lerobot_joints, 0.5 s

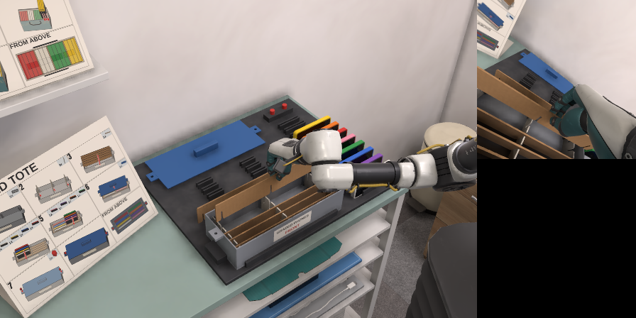R joints -7 34 113 -7 -85 68, 390 -467 153, 8 -12 -99, 54 -83 14, 0, tips 14 42 124, 24 53 125, 6 54 125, -10 42 56, -22 41 51. Torso joints 435. Base. Camera 508 535 1106, -1 -75 -67, -100 3 -1
{"j1.pos": -7.0, "j2.pos": 34.2, "j3.pos": 113.4, "j4.pos": -7.3, "j5.pos": -85.0, "j6.pos": 67.6, "grip.pos": 0, "thumb_x.pos": 14.3, "thumb_y.pos": 42.1, "thumb_z.pos": 123.6, "index_x.pos": 23.7, "index_y.pos": 53.0, "index_z.pos": 125.4, "middle_x.pos": 6.0, "middle_y.pos": 53.7, "middle_z.pos": 124.7, "ring_x.pos": -10.5, "ring_y.pos": 42.2, "ring_z.pos": 56.2, "little_x.pos": -22.0, "little_y.pos": 41.4, "little_z.pos": 50.7, "t1.pos": 435.0, "forward.pos": 0.0, "left.pos": 0.0, "turn_left.pos": 0.0}

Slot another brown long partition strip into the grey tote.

{"j1.pos": -7.6, "j2.pos": 31.6, "j3.pos": 111.4, "j4.pos": -10.8, "j5.pos": -82.2, "j6.pos": 68.0, "grip.pos": 0, "thumb_x.pos": 21.4, "thumb_y.pos": 82.4, "thumb_z.pos": 97.8, "index_x.pos": 18.1, "index_y.pos": 30.2, "index_z.pos": 113.4, "middle_x.pos": 4.5, "middle_y.pos": 32.8, "middle_z.pos": 111.7, "ring_x.pos": -10.3, "ring_y.pos": 42.0, "ring_z.pos": 56.3, "little_x.pos": -21.2, "little_y.pos": 40.6, "little_z.pos": 51.1, "t1.pos": 435.0, "forward.pos": 0.1, "left.pos": 0.1, "turn_left.pos": 0.0}
